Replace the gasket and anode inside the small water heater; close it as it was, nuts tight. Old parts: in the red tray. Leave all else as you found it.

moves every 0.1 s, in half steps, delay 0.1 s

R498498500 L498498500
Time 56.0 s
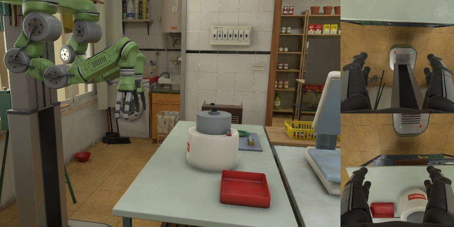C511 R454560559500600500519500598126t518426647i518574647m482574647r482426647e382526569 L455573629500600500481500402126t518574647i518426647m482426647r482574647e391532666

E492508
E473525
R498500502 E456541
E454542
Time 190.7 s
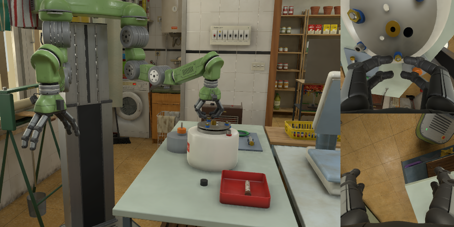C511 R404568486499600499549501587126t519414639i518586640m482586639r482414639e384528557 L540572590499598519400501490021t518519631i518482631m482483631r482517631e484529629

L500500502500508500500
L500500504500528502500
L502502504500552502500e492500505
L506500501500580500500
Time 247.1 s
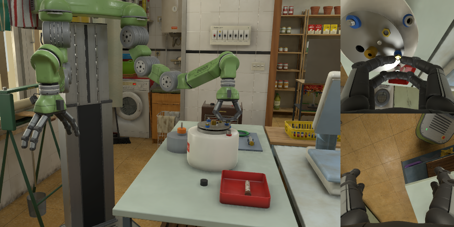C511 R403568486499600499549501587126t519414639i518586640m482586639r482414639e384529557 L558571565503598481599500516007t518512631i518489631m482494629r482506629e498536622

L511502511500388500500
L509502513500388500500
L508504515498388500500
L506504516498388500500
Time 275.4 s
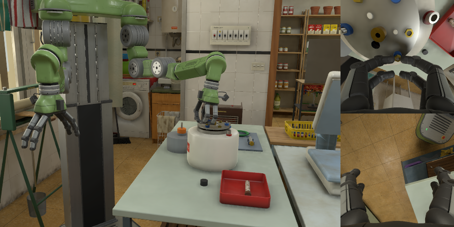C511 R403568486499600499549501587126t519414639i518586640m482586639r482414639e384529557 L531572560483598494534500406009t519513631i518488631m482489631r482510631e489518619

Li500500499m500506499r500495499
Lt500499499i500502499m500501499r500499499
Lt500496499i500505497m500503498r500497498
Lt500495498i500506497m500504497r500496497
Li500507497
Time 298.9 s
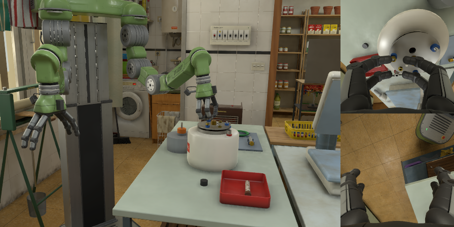C511 R403568486499600499549501587126t519414639i518586640m482586639r482414639e384531557 L537567563517598490552500585020t518518631i518482631m482482630r482519630e482539622

L492496503500610500500
L492496503500610500500
L492496503500610500500
L492494501500610500500
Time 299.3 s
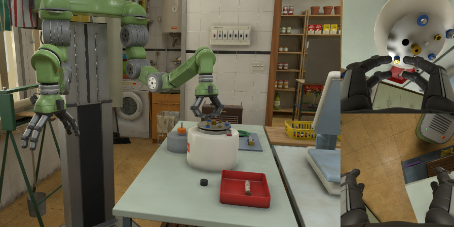C511 R403568486499600499549501587126t519414639i518586640m482586639r482414639e384531557 L535567562504598481598500520020t518518631i518482631m482482630r482518630e483537625

L492494501500610500500
L492496501500610500500
L492496499500612498500
L492494499500612498500
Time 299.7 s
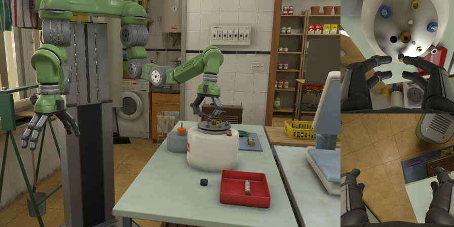C511 R404568486499600499549501587126t519414639i518586640m482586639r482414639e384531557 L533566562487598486575500434020t518518631i518482631m482482630r482518630e488526623

L490494499500610500500
L490494499500608500500
L492496501500598500500
L492498501498586500500
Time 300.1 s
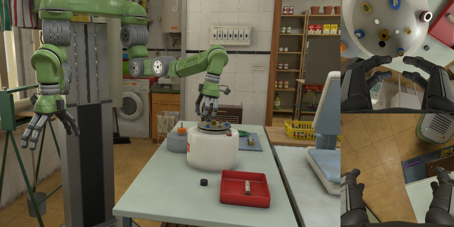C511 R404568486499600499549501587126t519414639i518586640m482586639r482414639e384531557 L531565562481598499508501400020t518518631i518482631m482482630r482518630e490515618

L492508501498560500500
L496514502500536498500
L498510504500516498500
L498502502
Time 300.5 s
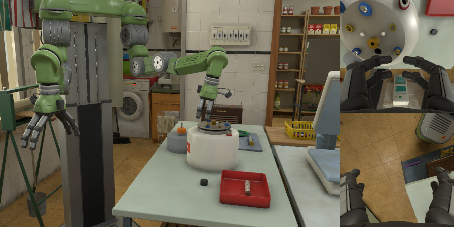C511 R403568486499600499549501587126t519414639i518586640m482586639r482414639e384531557 L531567562482598505476500403020t518518631i518482631m482482630r482518630e490512616

L498500502500500500500
hold
hold
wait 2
L500498504
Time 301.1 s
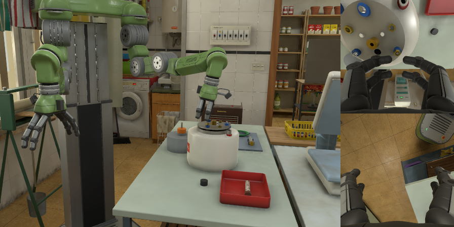C511 R403568486499600499549501587126t519414639i518586640m482586639r482414639e384531557 L530568562482598505476500403020t518518631i518482631m482482630r482518630e490512616

hold
hold
L498498504500504500500
L501500506500520500500
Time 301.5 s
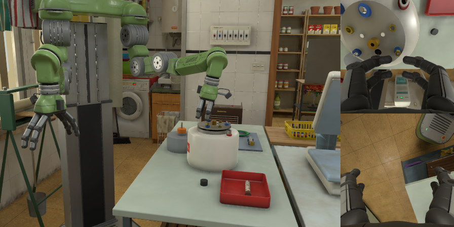C511 R403568486499600499549501587126t519414639i518586640m482586639r482414639e384531557 L531568562482598505475500403020t518518631i518482631m482482630r482518630e490512616

L503502506500536500500e505498491
L505502508498548500500
Re502498496 L505504508498556500500e503502490
L505502508500558500500e501498490
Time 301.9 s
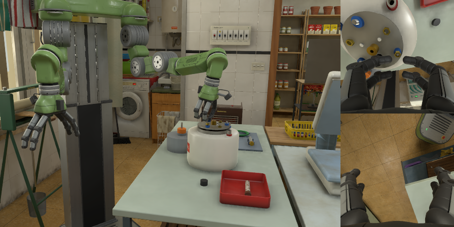C511 R404568486499600499549501587126t519414639i518586640m482586639r482414639e384531557 L532568563484598510445500417020t518518631i518482631m482482630r482518630e490512615

L503504510500556500500e499504490
L503506510500550500500e499502494
L503508508500540500500e499502494
L502510504500522500500
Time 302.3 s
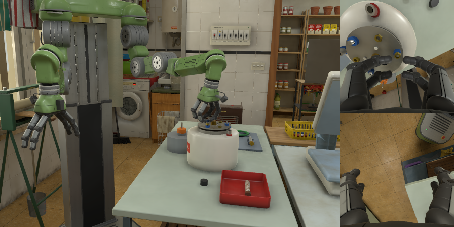C511 R403568486499600499549501587126t519414639i518586640m482586639r482414639e384531557 L533570565488598515420500440020t518518631i518482631m482482630r482518630e489512614

L500516502
L498510502
hold
hold
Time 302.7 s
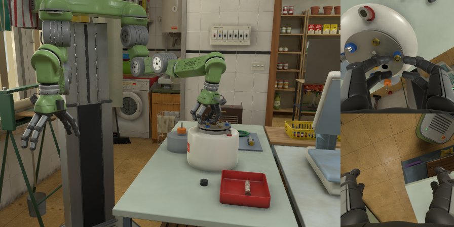C511 R404568486499600499549501587126t519414639i518586640m482586639r482414639e384531557 L533572565489598516417500444020t518518631i518482631m482482630r482518630e489513614

Lt500498500i500503500m500502500r500498500
Lt500496500i500505500m500505500r500495500
Lt500496500i500505500
Lt500496500i500505500m500505500r500495500
Lt500497500i500505500m500505500r500495500
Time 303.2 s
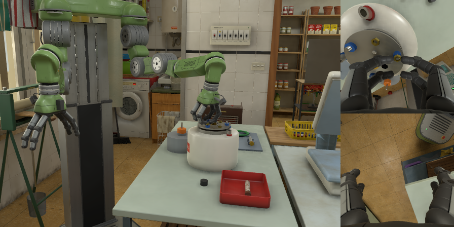C511 R403568486499600499549501587126t519414639i518586640m482586639r482414639e384531557 L533572565489598516417500444011t518514631i518487631m482487630r482514630e489513614

Lt500497500i500505500m500505500r500495500
Lt500502499i500500499m500505500r500495500
Lt500502499m500505500r500495500
Lm500505500r500495500
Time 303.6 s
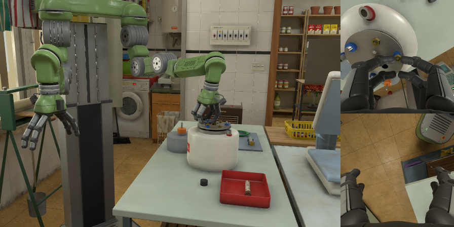C511 R403568486499600499549501587126t519414639i518586640m482586639r482414639e384531557 L533572565489598516417500444010t518514631i518488631m482491630r482509630e489513614

Lt500498500i500502499m500500499r500499500
Lt500496499i500506498m500503498r500497498
Lt500495498i500508497m500505496r500495496
L498498502500498500500m500505497
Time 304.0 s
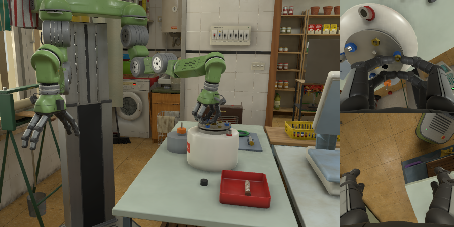C511 R403568486499600499549501587126t519414639i518586640m482586639r482414639e384531557 L533572565489598516417500444008t518513630i518489630m482494630r482506630e489513614

L496500500500478500500m500504498r500496498
L494500499500450500500
L491500495500420500500
L491500491500398500500
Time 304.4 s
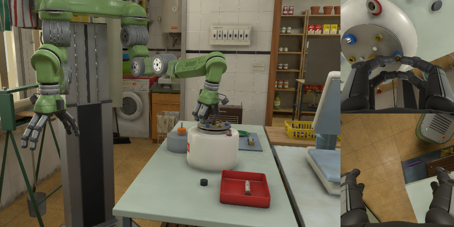C511 R403568486499600499549501587126t519414639i518586640m482586639r482414639e384531557 L532572564485598511441500420008t518513630i518489630m482494630r482506630e490516614

L495500488500386500500
L497500488500384500500t500496499i500507497m500505498r500495498
L501500488500384500500
L503502488500384502500
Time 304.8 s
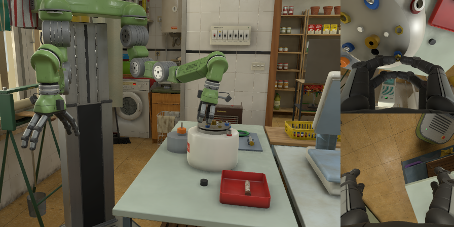C511 R403568486499600499549501587126t519414639i518586640m482586639r482414639e384531557 L531572560482598496521500402008t518513630i518489631m482494630r482506630e490526617

L507502489500384502500
L509502491500384500500
L512502495500384500500
L514502497500384500500
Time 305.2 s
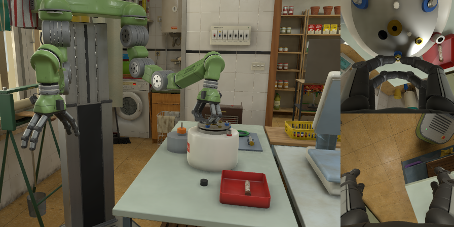C511 R403568486499600499549501587126t519414639i518586640m482586639r482414639e384531557 L533572557491598483587500451008t518513631i518489631m482494630r482506630e488536620

L516502500500382500500
L517502504500384500500
L515502509500384500500
L515502511500384500500
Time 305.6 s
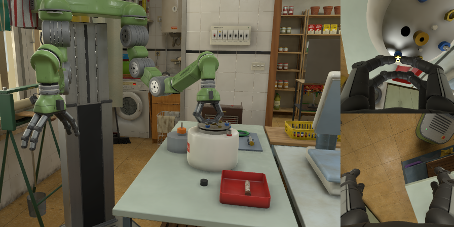C511 R403568486499600499549501587126t519414639i518586640m482586639r482414639e384531557 L537572557506598482594500534007t518513631i518489631m482494630r482506630e486542620

L513502513500382500500
L512504515500384500500
L508504517500384500500
L506504519500384500500
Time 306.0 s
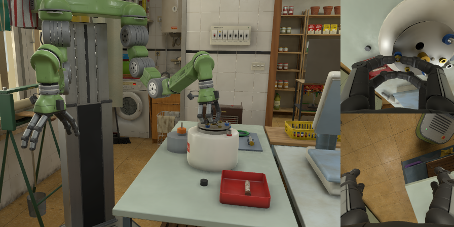C511 R403568486499600499549501587126t519414639i518586640m482586639r482414639e384531557 L539572559517598493535501594008t518512631i518489631m482494630r482506630e484543618

L502504520500384500500
L498502520502384500500
L496500521502384500500
L492498519502384500500
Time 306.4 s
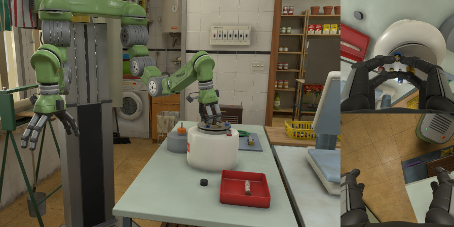C511 R403568486499600499549501587126t519414639i518586640m482586639r482414639e384531557 L539572563516598508452500588008t518512630i518489631m482494630r482506630e485540614

L490494517500384500500
L488490515500386500500
L487486511500402500500
L489484507500426500500
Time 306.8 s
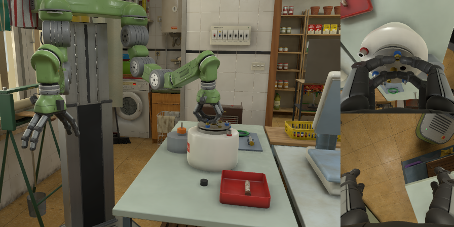C511 R404568486499600499549501587126t519414639i518586640m482586639r482414639e384531557 L537570565505598518403500526007t518512631i518489631m482494630r482506630e487529613

L492488505500458500500
hold
L498498502500498500500
hold
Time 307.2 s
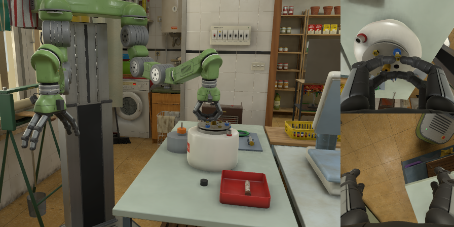C511 R403568486499600499549501587126t519414639i518586640m482586639r482414639e384531557 L536569566501598519400500507007t518512631i518489631m482494630r482506630e488526613

L498498502500504500500
L496494504500522500500e494494501
L495492507500542500500
L493494509500566500500
L491498511500582500500
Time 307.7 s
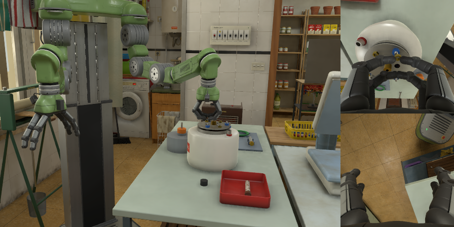C511 R404568486499600499549501587126t519414639i518586640m482586639r482414639e384530557 L535568566505598518404500529007t518512631i518489631m482494630r482506630e485526614

L491498511500594500500
L491500511500602500500
L491500511500606500500
L491498511500606500500
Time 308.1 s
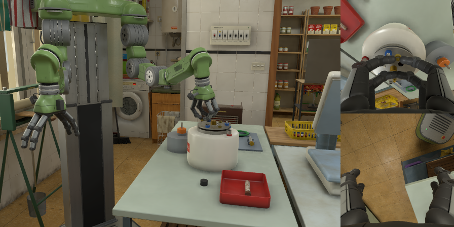C511 R403568486499600499549501587126t519414639i518586640m482586639r482414639e384530557 L534568567516598510446500584007t518512631i518489631m482494630r482506630e479531621

L491498513500606500500
L493500513500606500500
L493500513500606500500
L493498511500606500500
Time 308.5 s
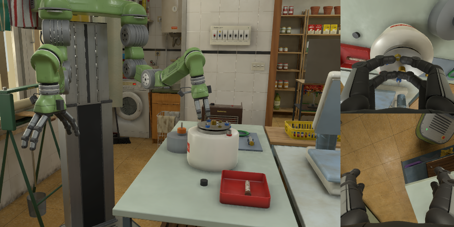C511 R403568486499600499549501587126t519414639i518586640m482586639r482414639e384530557 L532568569518598495522500598007t518512631i518489631m482494630r482506630e475534629

L493498511500606500500
L495498511500606500500
L495500511500606500500
L493500511500606500500
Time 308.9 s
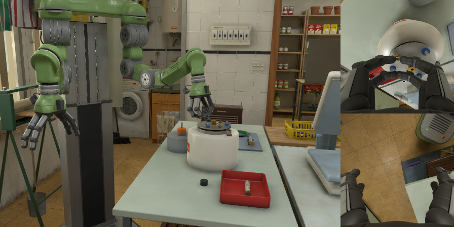C511 R403568486499600499549501587126t519414639i518586640m482586639r482414639e384530557 L531568571510598484585500553007t518512631i518489631m482494630r482506630e475532634

L493500511500608500500
L495498511500608500500
L495498509500608498500
L495498509500606498500
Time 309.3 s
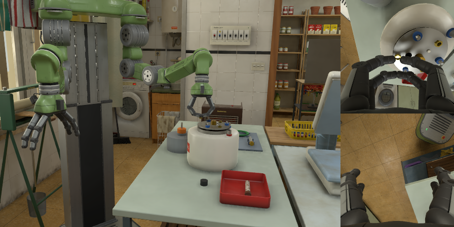C511 R403568486499600499549501587126t519414639i518586640m482586639r482414639e384530557 L530568572497598481599501487007t518512631i518489631m482494630r482506630e477528634

L493498509500606500500
L493498509500606500500
L493500509500606500500
L493498507500602500500e516470478
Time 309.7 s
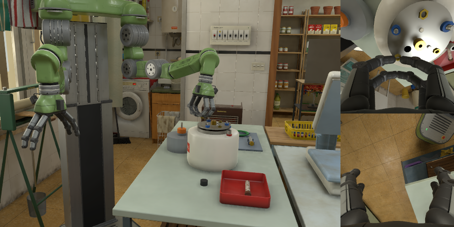C511 R404568486499600499549501587126t519414639i518586640m482586639r482414639e384530557 L528568574484598490553500415007t518512631i518489631m482494630r482506630e482518631

Re502502498 L492498505498590500500e510478479
L494500505498574500500e506490483
L497510506500552498500
L496520504500532498500
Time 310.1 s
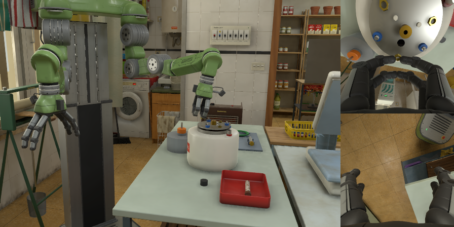C511 R403568486499600499549501587126t519414639i518586640m482586639r482414639e384531557 L527569575480598501494500400007t518512631i518489631m482494630r482506630e483515628

L496524502500516500500
L498524502
L500514502
L498504502
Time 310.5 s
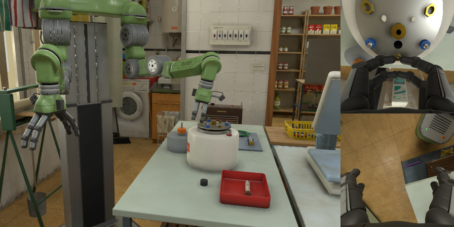C511 R403568486499600499549501587126t519414639i518586640m482586639r482414639e384531557 L526574575481598503484500401007t518512631i518489631m482494630r482506630e483517627

hold
hold
Lt500497498i500506497m500504498r500496498
Lt500499499i500502499m500501499r500499499
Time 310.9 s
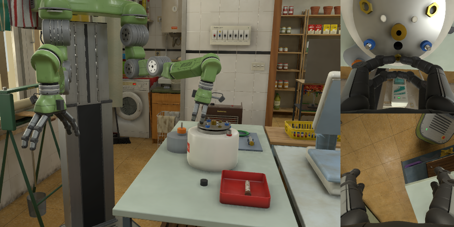C511 R403568486499600499549501587126t519414639i518586640m482586639r482414639e384531557 L526574575481598503484500401007t518512631i518489631m482494630r482506630e483517627

Lt500501500i500499500m500499500r500501500
Lt500502500i500498500m500499500r500501500
Lt500502500i500497500m500498500r500502500
Lt500505500i500494500m500492500r500508500
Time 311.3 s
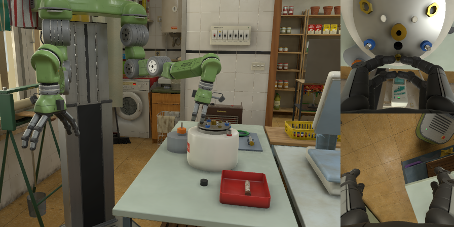C511 R403568486499600499549501587126t519414639i518586640m482586639r482414639e384531557 L526574575481598503484500401010t518514631i518488631m482492630r482508630e483517627

Lt500506500i500493500m500489500r500511500
hold
Lt500502499
hold
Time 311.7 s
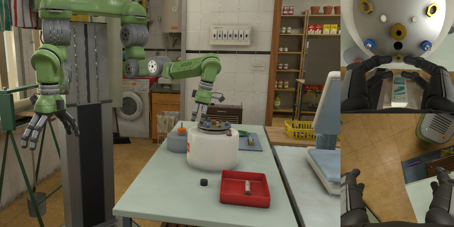C511 R403568486499600499549501587126t519414639i518586640m482586639r482414639e384531557 L526574575481598503484500401022t518520631i518481631m482482630r482518630e483517627

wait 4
L500496502
L500478504
L501460506
L509450511500496498500e506484501
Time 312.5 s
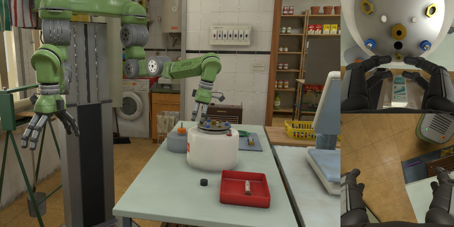C511 R404568486499600499549501587126t519414639i518586640m482586639r482414639e384531557 L526572575481598503484500401023t518519630i518481631m482482630r482519631e483516627

L522452522500490496500
L545468544501480492500
L565484564501472488500
L570494575501468486500
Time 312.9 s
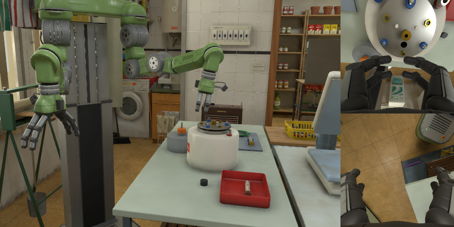C511 R403568486499600499549501587126t519414639i518586640m482586639r482414639e384531557 L534563582485599502495501400023t518519630i518481631m482482630r482519631e485514631

L568494579500468484500
L560494576503470486500
L549496567503474488500
L534498553501480490500
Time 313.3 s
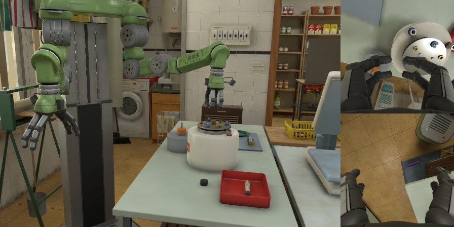C511 R404568486499600499549501587126t519414639i518586640m482586639r482414639e384531557 L548562598495600500517500402023t518519630i518481631m482482630r482519631e487517638

L524496540501486492500
L512498523502492496500
hold
hold
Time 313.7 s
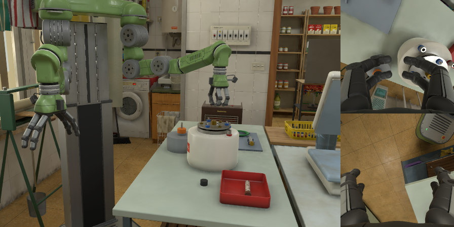C511 R404568486499600499549501587126t519414639i518586640m482586639r482414639e384531557 L553562604500600500526500404023t518519630i518481631m482482630r482519631e487518640

hold
hold
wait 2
L496498500
hold
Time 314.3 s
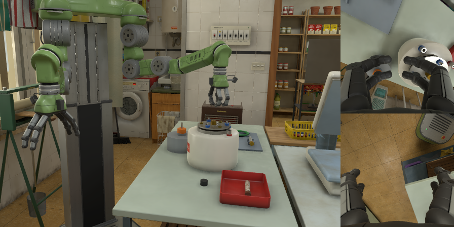C511 R404568486499600499549501587126t519414639i518586640m482586639r482414639e384531557 L553562604500600500526500404023t518519630i518481631m482482630r482519631e487518640

hold
hold
B501499504
B503496514
B506490528
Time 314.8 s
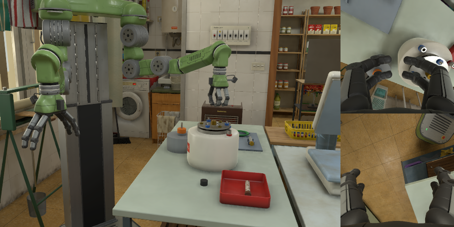C511 R405568486499600499548501588126t519414639i518586640m482586639r482414639e385531556 L553562605500600500527500404023t518519630i518481631m482482630r482519631e486518641

B510485543
B513481555
B515478564
B516475570
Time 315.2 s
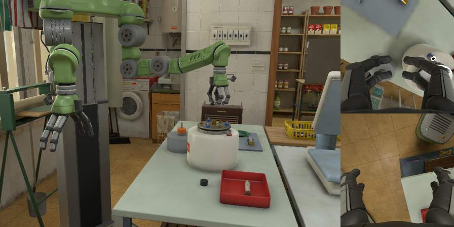C511 R421567481500600499538501593126t519414639i518586640m482586639r482414639e393531549 L554562617500600500538500407023t518519630i518481631m482482630r482519631e485518644

B518474573
B518475573
B517477570
B515478564
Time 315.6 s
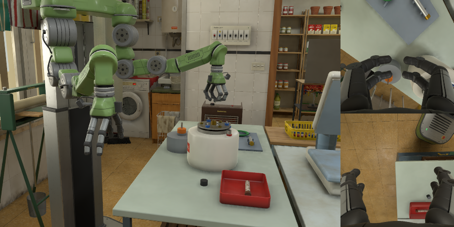C511 R455568477500600499515501599126t519414639i518586640m482586639r482414639e415531535 L553562640500600500559500419023t518519630i518481631m482482630r482519631e478518651

B512481554
B509485542
B506491528
B503496513
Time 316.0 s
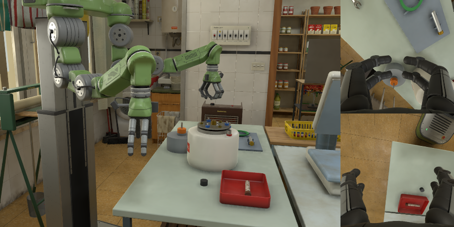C511 R476568478500600499501501600126t519414639i518586640m482586639r482414639e425531531 L550562653500600500569500428023t518519630i518481631m482482630r482519631e475518654

hold
hold
hold
hold
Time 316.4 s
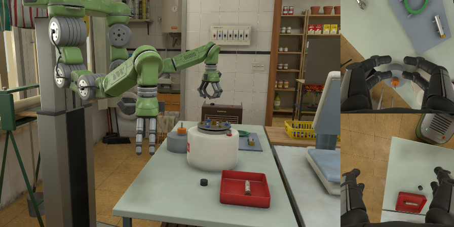C511 R479568479500600499499501600126t519414639i518586640m482586639r482414639e427531531 L549562656500600500571500429023t518519630i518481631m482482630r482519631e474518654

hold
hold
E486500
E459500
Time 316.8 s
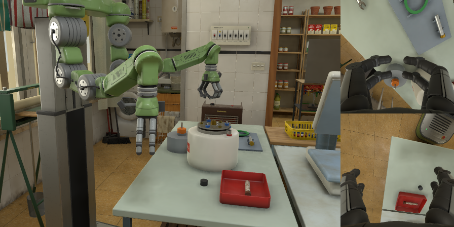C511 R479568479500600499499501600126t519414639i518586640m482586639r482414639e427531531 L549562656500600500571500429023t518519630i518481631m482482630r482519631e474518654

E425500
E396500
E382500
E387500
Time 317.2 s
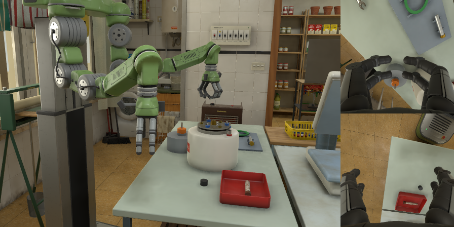C511 R479568479500600499499501600126t519414639i518586640m482586639r482414639e427531531 L549562656500600500571500429023t518519630i518481631m482482630r482519631e474518654

E410500
E445500
hold
hold
